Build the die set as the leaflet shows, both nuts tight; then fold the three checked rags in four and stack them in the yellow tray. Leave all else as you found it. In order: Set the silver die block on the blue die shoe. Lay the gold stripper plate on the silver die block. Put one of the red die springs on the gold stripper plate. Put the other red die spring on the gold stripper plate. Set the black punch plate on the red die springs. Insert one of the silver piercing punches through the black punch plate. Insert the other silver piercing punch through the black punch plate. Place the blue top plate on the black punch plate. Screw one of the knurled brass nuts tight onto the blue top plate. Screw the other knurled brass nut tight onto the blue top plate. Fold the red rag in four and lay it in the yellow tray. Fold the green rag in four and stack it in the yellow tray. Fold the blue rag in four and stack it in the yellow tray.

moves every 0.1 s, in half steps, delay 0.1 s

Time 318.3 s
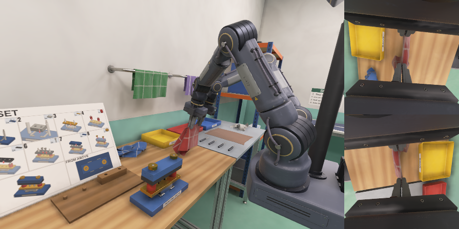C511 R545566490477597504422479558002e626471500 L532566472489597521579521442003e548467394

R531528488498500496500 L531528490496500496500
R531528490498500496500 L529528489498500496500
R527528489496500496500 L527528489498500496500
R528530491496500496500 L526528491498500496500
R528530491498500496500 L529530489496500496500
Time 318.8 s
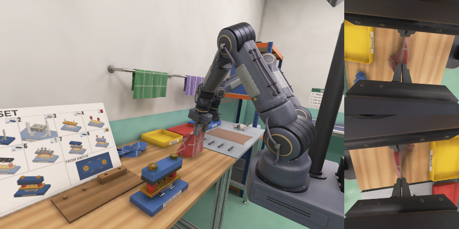C511 R553574487481598501421484559002e627471501 L539574469493598518579517442003e548468397

R529528489498500496500 L529530489
R527528489498500496500 L527530489498500498500
R529530489496500496500e497510512 L526528491498500496500
R529530489496500496500e497510512 L529528489496500496500
R528530491e496508508 L529528489496500496500
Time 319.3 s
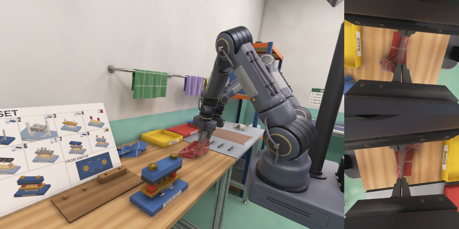C511 R560582485484599499420488559002e626473502 L546582467496599516580512441003e548470401

R529528489498500496500 L529530489
R529528489498500496500 L529530489498500496500
R526528491496500496500 L527528489498500496500
R527528489496500496500 L527528489496500496500
R529530489496500496500 L526528491496500496500
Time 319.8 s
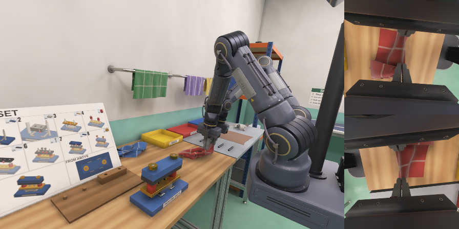C511 R567590483488599496420492559002e624475504 L554590465500599513580508441003e549472407

R531528490496500494500 L529528489496500496500
R529528489496500494500 L529528489496500494500
R526524491496500494500 L527526489496500494500
R520520491496500496500 L520520491496500494500
R516514493496500496500 L516514493
